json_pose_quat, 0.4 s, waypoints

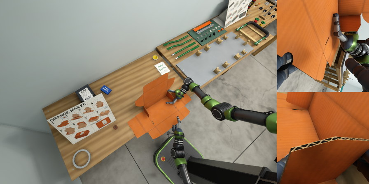R 576 -175 847, 49 80 -33, 86 -40 30, 69, tips 0 -44 146, 12 42 146, -12 43 146. L 381 -73 868, 58 -70 -41, 27 -31 91, 71, tips 0 44 145, 12 -45 147, -12 -44 147. Base. Camera 480 323 1885, 27 -31 -91, -69 -73 5
{"right": {"position": [0.576, -0.175, 0.847], "rotation": [0.196, -0.637, -0.511, -0.543], "gripper": 0.069, "thumb": [0.000, -0.044, 0.146], "index": [0.012, 0.042, 0.146], "middle": [-0.012, 0.043, 0.146]}, "left": {"position": [0.381, -0.073, 0.868], "rotation": [0.510, 0.790, 0.287, 0.184], "gripper": 0.071, "thumb": [0.000, 0.044, 0.145], "index": [0.012, -0.045, 0.147], "middle": [-0.012, -0.044, 0.147]}, "base": [0.000, 0.000, 0.000]}

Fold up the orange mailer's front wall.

{"right": {"position": [0.573, -0.171, 0.831], "rotation": [0.174, -0.637, -0.522, -0.539], "gripper": 0.085, "thumb": [0.000, -0.061, 0.145], "index": [0.012, 0.040, 0.147]}, "left": {"position": [0.440, -0.093, 0.929], "rotation": [0.474, 0.824, 0.270, 0.153], "gripper": 0.060, "thumb": [0.000, 0.044, 0.146], "index": [0.012, -0.040, 0.146], "middle": [-0.012, -0.042, 0.147]}}
